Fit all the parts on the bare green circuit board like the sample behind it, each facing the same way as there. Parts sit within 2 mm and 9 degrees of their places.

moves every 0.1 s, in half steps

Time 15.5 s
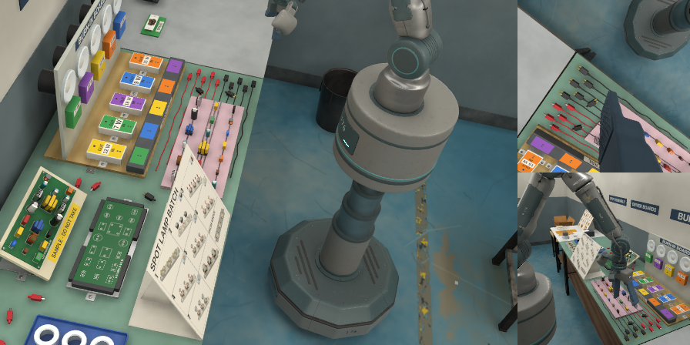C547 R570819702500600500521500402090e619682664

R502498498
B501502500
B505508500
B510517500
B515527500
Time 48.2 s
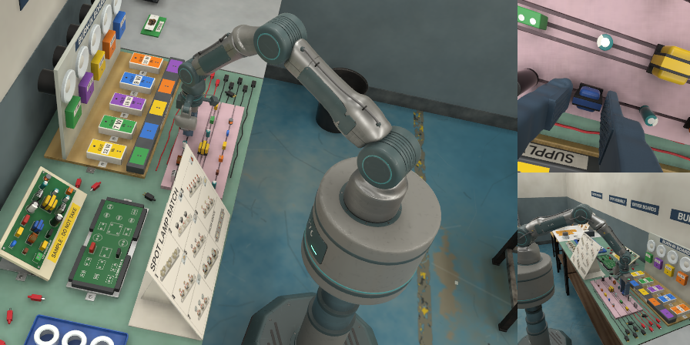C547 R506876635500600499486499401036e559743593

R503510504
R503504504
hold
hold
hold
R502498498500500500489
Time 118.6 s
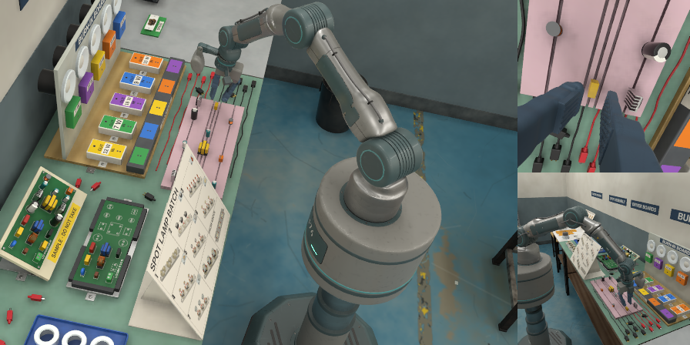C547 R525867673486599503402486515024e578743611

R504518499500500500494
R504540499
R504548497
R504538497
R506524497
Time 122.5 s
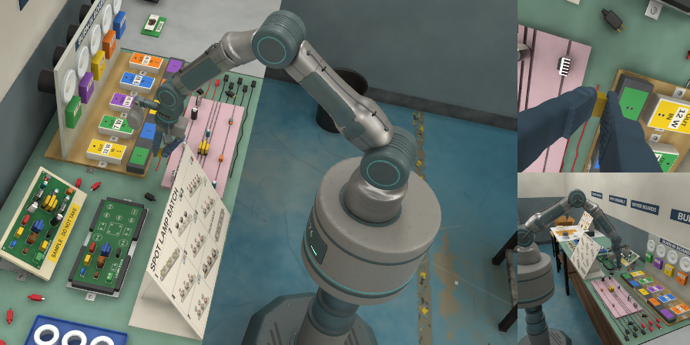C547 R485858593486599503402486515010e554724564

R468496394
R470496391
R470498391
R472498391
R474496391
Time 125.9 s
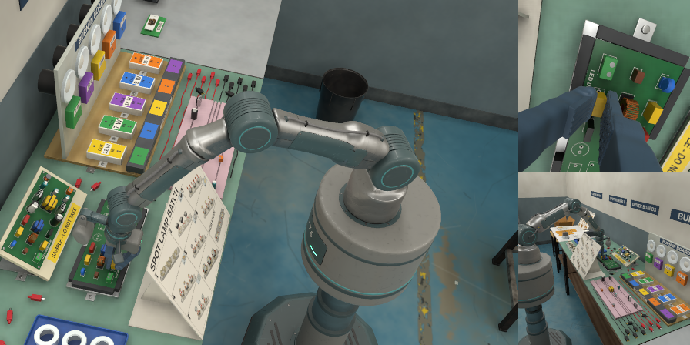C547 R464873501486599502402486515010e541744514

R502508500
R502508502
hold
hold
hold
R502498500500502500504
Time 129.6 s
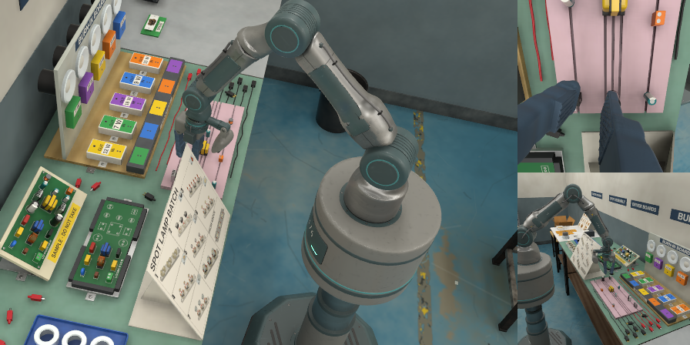C547 R513860589500600500592500462028e561717567

R539530463500454500500
R517526485500472500500
R505516497500488500500
R502504498500496500500
hold
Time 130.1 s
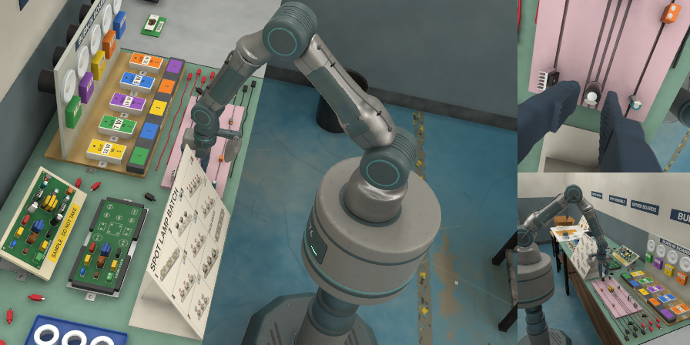C547 R518866584500600500599500485028e560718565

hold
hold
R502498500
R502502498
R501510496
R501520496
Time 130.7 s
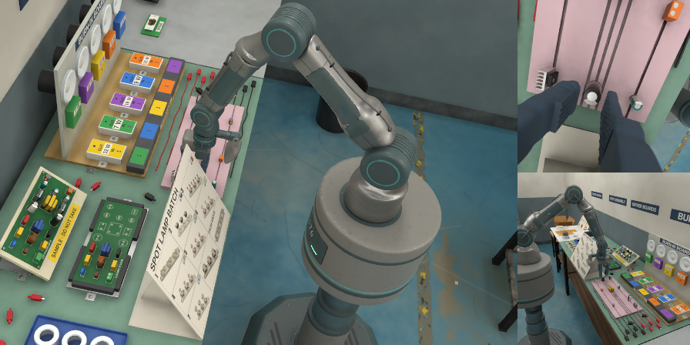C547 R518867584500600500599500485028e559719566

R502528498
R502532498
R502530498
R500524498
R498518500
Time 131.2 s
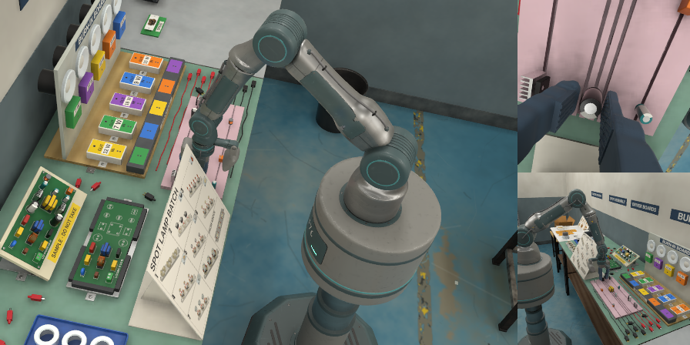C547 R517876584500600500599500485028e555724567

R498510500
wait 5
R502498498
hold
hold
hold
R502496498500500500488
hold
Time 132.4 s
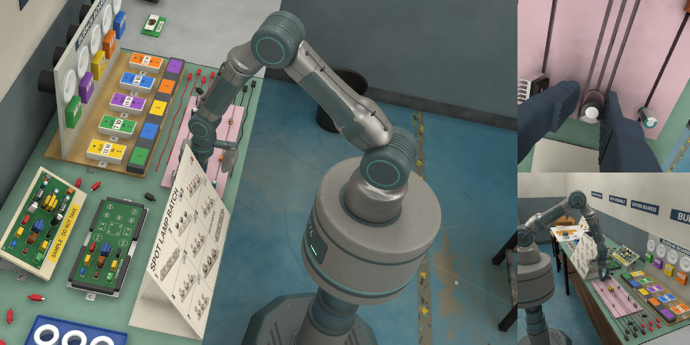C547 R517877584500600500599500485028e554726567

hold
hold
hold
hold
R502472500
R500444500
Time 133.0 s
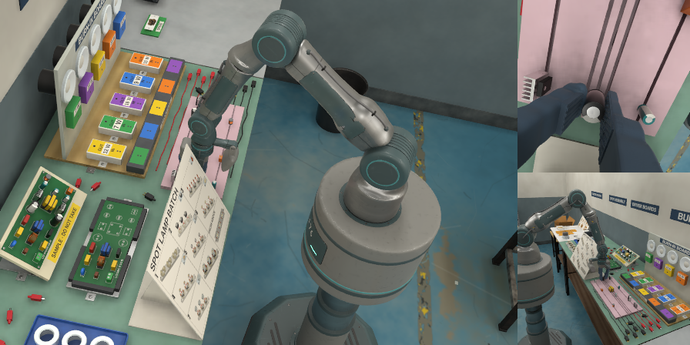C547 R516874584500600500599500485020e555725567

R489420506
R469416511
R436432519
R408456523
R393480517
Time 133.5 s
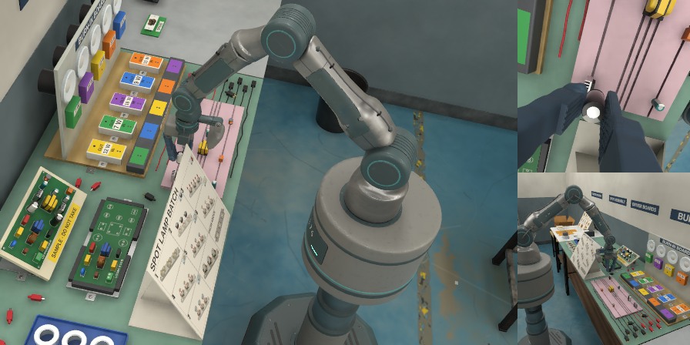C547 R504858587500600500599500485020e559719565

R387490504
R391496483
R396496465
R407496441
R416496425
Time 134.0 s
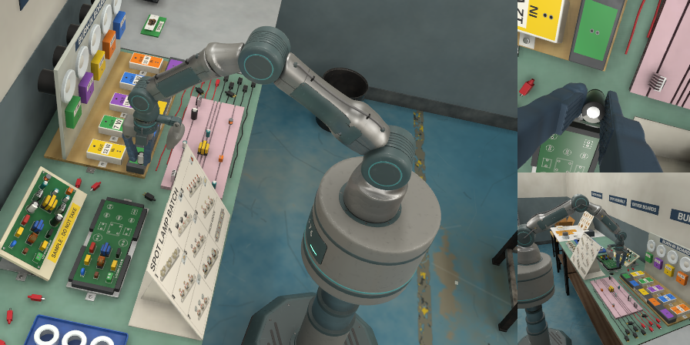C547 R474857580501600500599499485020e547733560

R430498411
R442498403
R453498398
R460496393
R468498389
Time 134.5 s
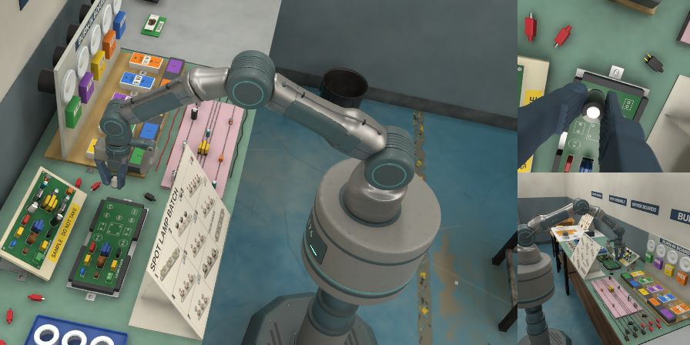C547 R460857554500600501599500485020e541741546

R472498389
R480502388
R484508389
R488516401498502502500
R492526420
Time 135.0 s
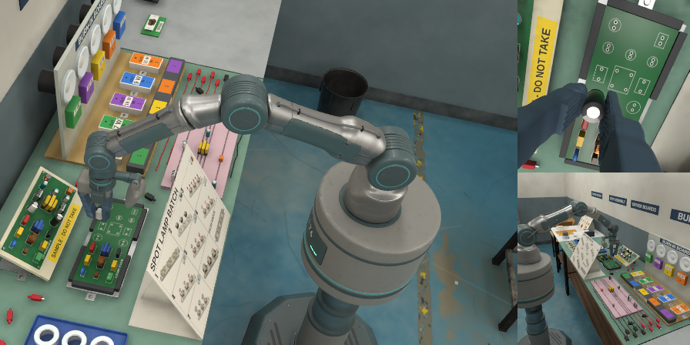C547 R455859529500600501599500485020e538746531

R497530454
R499528482
R502516498
hold
hold
hold
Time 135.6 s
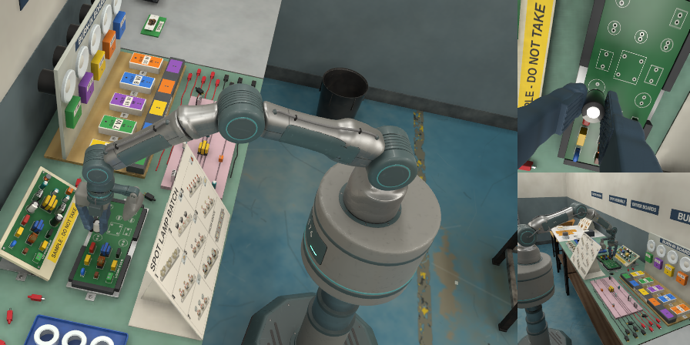C547 R454865523499600500599501484020e536751528

hold
R502512502500498500500
R502528502
R502532500
R500524498
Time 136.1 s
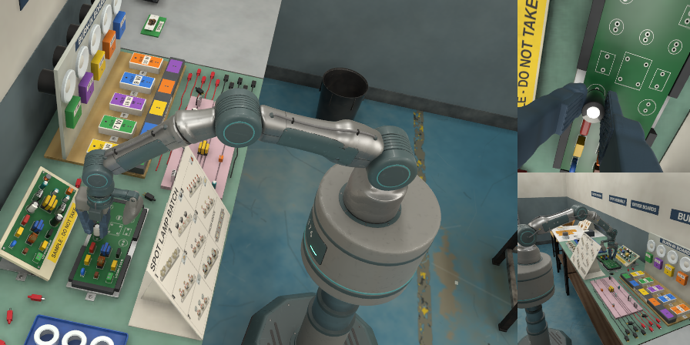C547 R454871523500600500599500485020e535755528

R502516500
R504512499
R502508500
R502508500
R502504500
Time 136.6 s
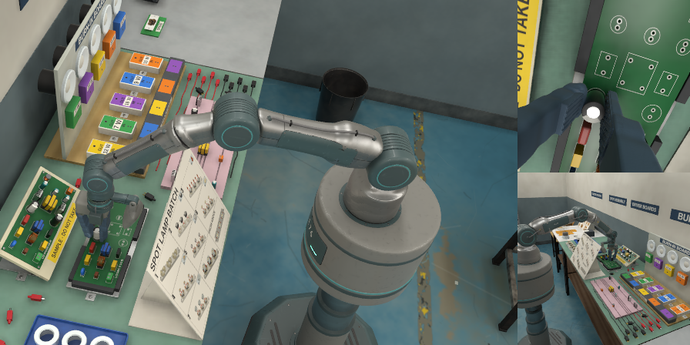C547 R454874523500600500599500485020e534758528

hold
hold
R504498499500500500510
R504498499500500500505
hold
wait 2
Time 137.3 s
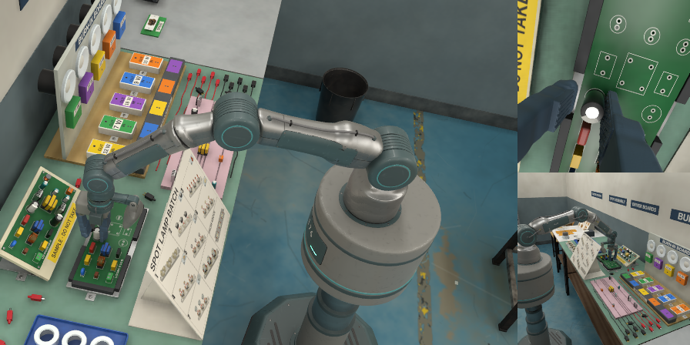C547 R454874523500600500599500485030e534758528

hold
hold
hold
hold
R504472499
R507444503500502500500
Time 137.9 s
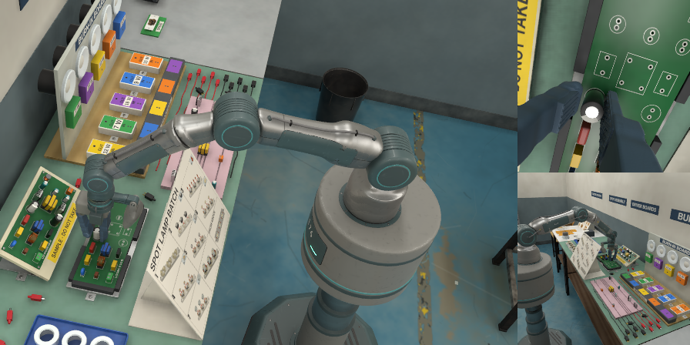C547 R454873523500600500599500485025e535756528

R513424522500508500500
R521426547500518500500
R531444576500534500500
R538468594500548498503
R542488604499560498500
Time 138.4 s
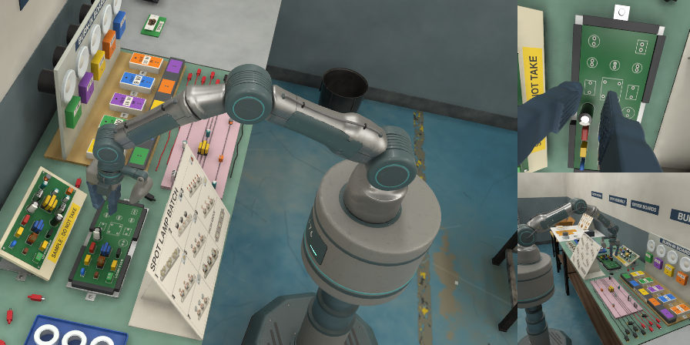C547 R460858538499600500593501463025e540741536

R543496605500568500500
R545498605502572499500
R545496605502572499500
R543496605501572499500
R543496605500572500500
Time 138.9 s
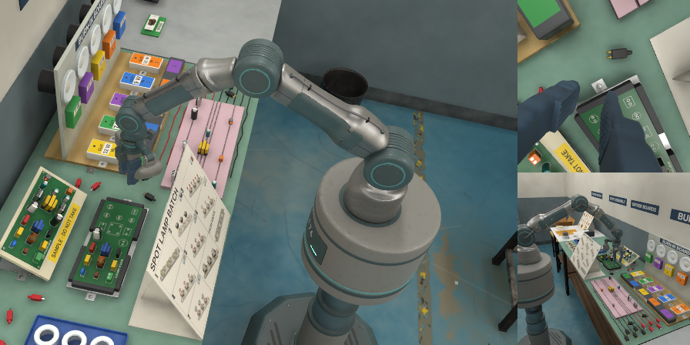C547 R470858563500600500558500419028e545734551

R543498605500572500500
R545498604500572500500
R542496603501570498500
R542496604502570498500
R542498606502572500500
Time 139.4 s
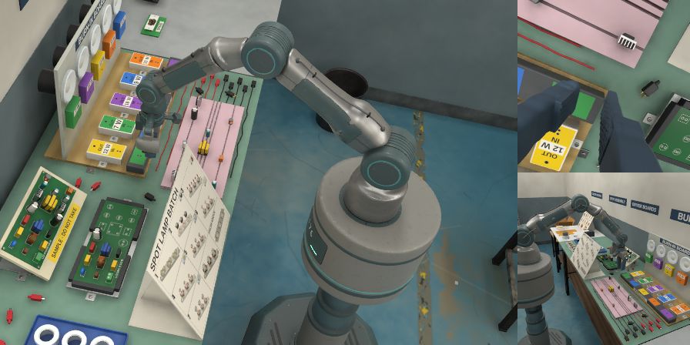C547 R481858593500600499490499400028e550732566

R544498604502572500500
R544496605500572500500
R543496604500570500500
R544496604500570500500
R542498605503572500500
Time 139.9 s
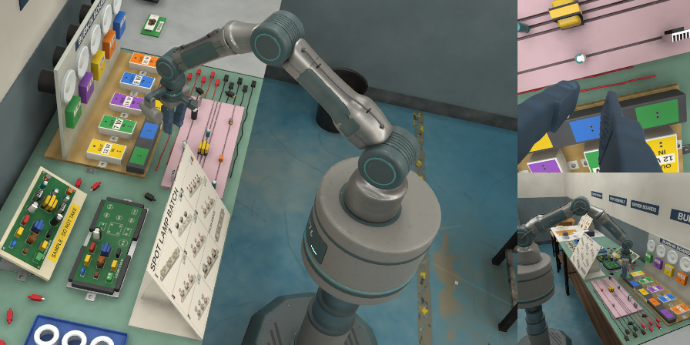C547 R492858621500600499432499427028e556734581

R542498605503572500500
R544498604503570500500
R544500603500570500500
R541504601500570500500
R537516589502566501500
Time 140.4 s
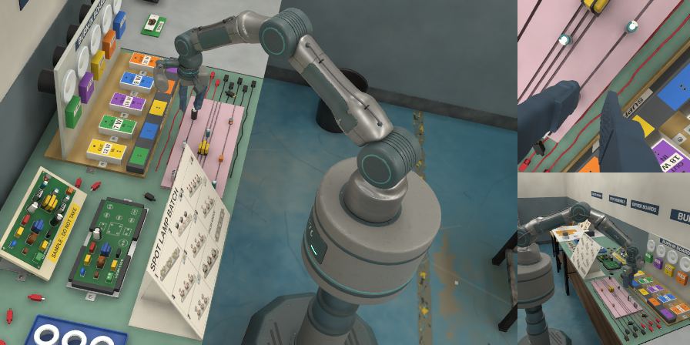C547 R503859648499600499402499483028e563741596

R530528570502556500500
R518532539502540500500
R506528514502524500500
R502514498502510500500
hold
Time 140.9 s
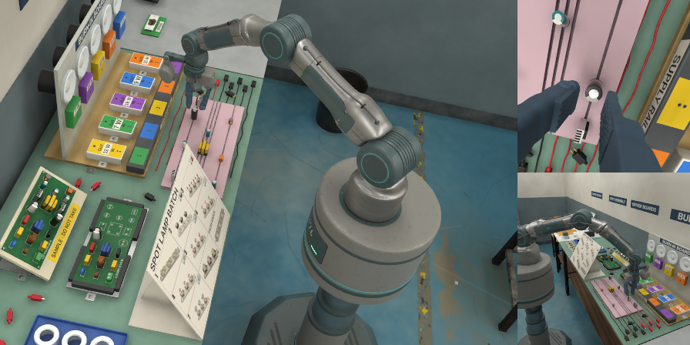C547 R507866658500600500401500515028e564749602

hold
hold
R502504500
R502514498
R504524497
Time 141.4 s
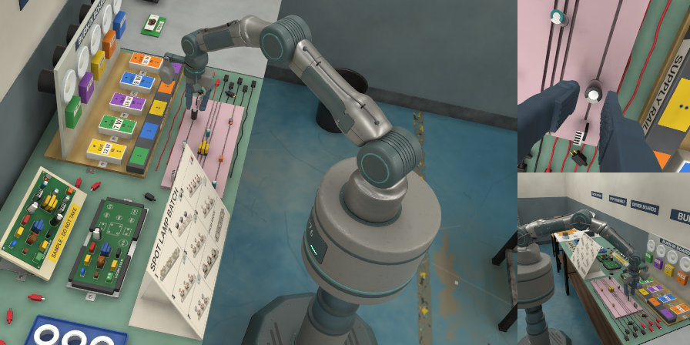C547 R507868658500600500401500515028e564750602

R502530498
R504532497
R504530497
R506522499
R506514499
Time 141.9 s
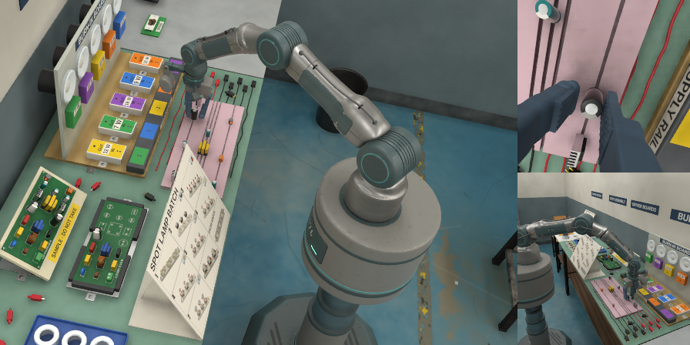C547 R507876658500600500401500515028e563756603

hold
R504498497
hold
hold
R502498498500500500488
hold
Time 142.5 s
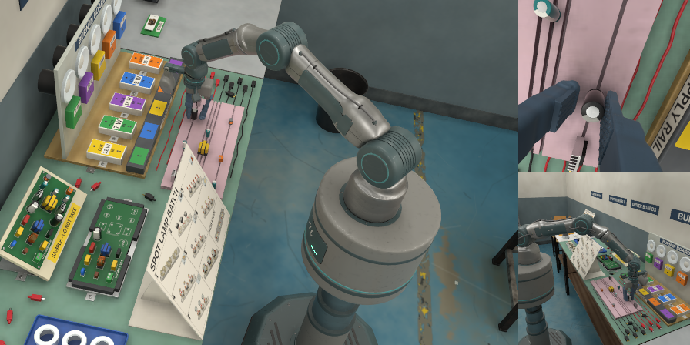C547 R507877658500600500401500515028e563756603

hold
hold
hold
R504496499500500500495
hold
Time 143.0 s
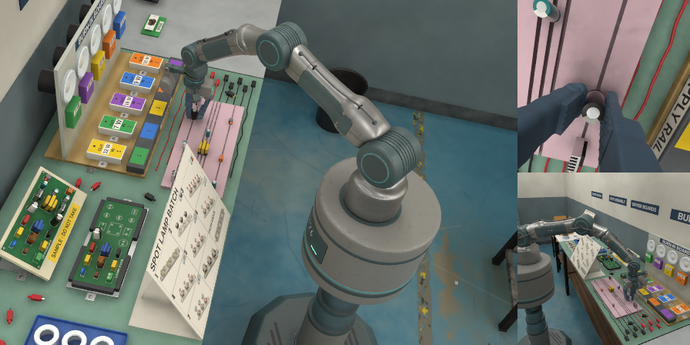C547 R507877658500600500401500515020e563756603

hold
R502496498
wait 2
R502470498
R501442496
R498416484
R495414464
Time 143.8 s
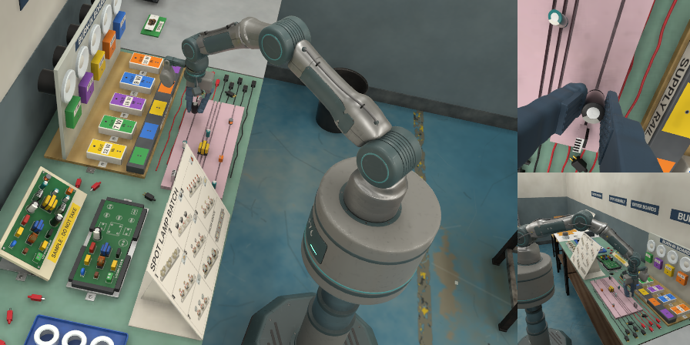C547 R507867657500600500401500515020e564749601

R484430434
R474456407
R470480391
R470490389
R472496389
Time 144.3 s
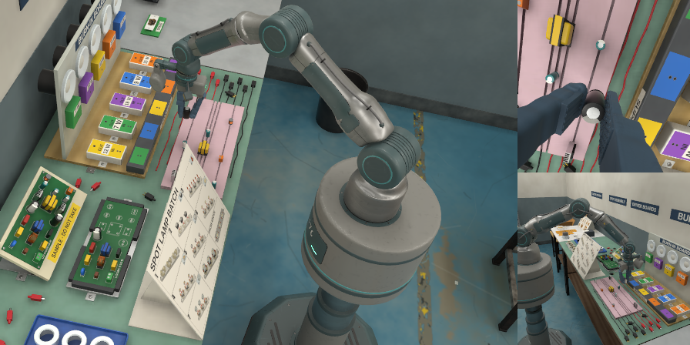C547 R500857634500600501401500515020e561734588

R472496389
R470498389
R470496389
R472498389
R470496389
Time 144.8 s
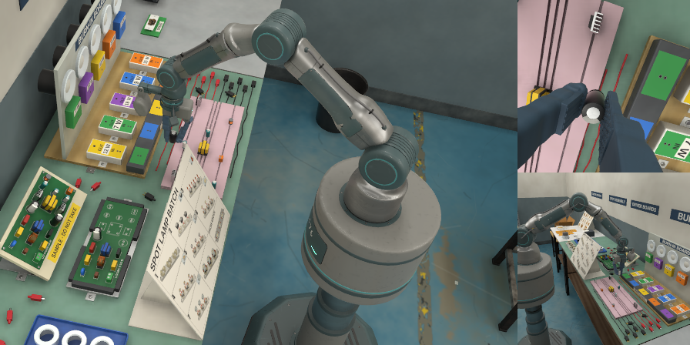C547 R493857609500600501401500515020e555729573

R470496389
R470496389
R470496389
R470498389
R472498389
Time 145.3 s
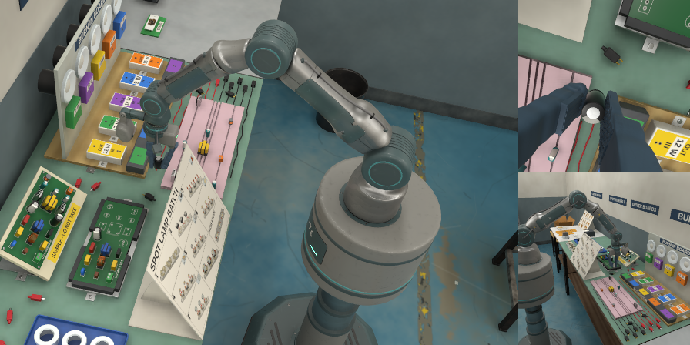C547 R484857580500600501401500515020e550727557

R470498391
R470496391
R470496389
R470496389
R470498389
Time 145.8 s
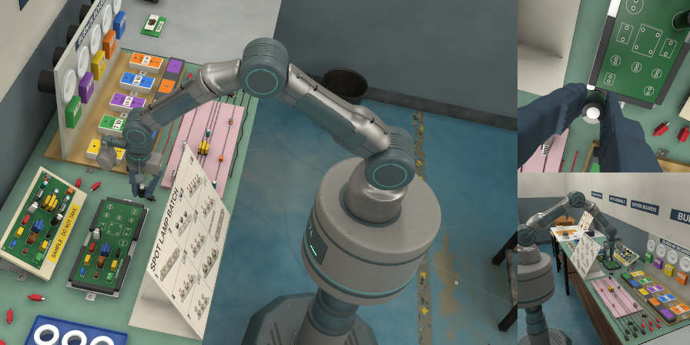C547 R475857549500600501401500515020e546729541

R470500389
R472506393
R476518406
R481528426
R490532457
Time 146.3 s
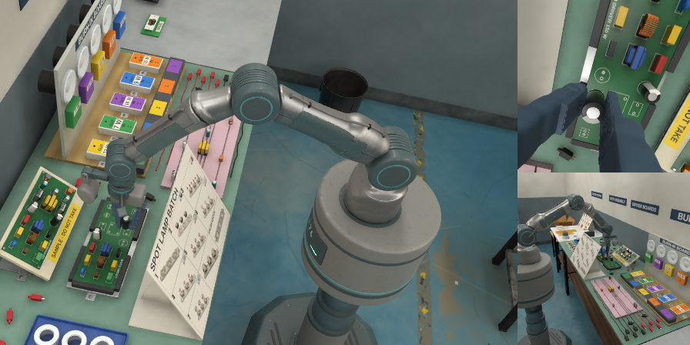C547 R467861523500600501401500515020e542737528

R495526482
R500514498
hold
hold
hold
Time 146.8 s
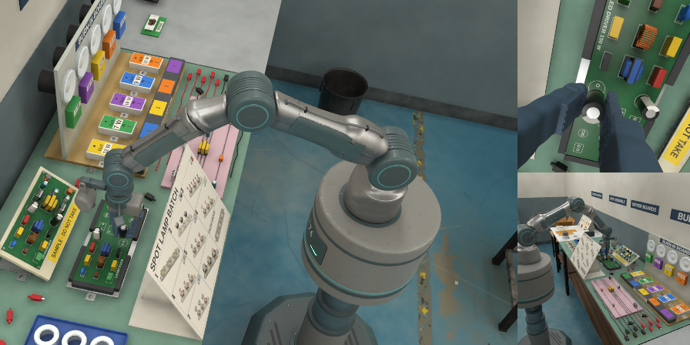C547 R466865521500600500401500515020e540740526

R502512500500502500500
R502528502
R504534501
R502526500
R502516500
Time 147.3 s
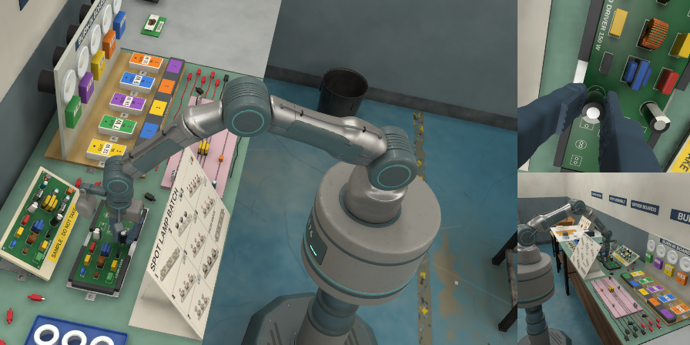C547 R466872521500600500401500516020e539744526

R502512500
R502510500
R502508500
hold
hold
R502498500500500500510
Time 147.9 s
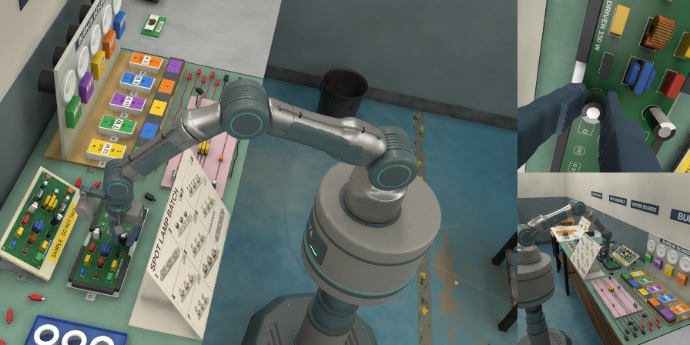C547 R466874521500600500401500516020e538746526

R502498500500500500505
hold
hold
hold
hold
R502470500
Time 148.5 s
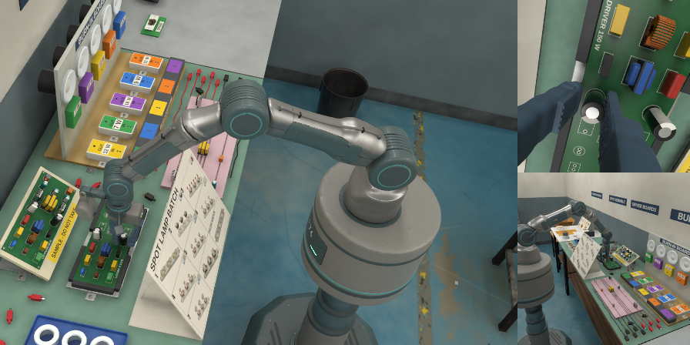C547 R466874521500600500401500516025e538746526

R501444504
R506426527
R517432556
R521450586
R528474603500500500497
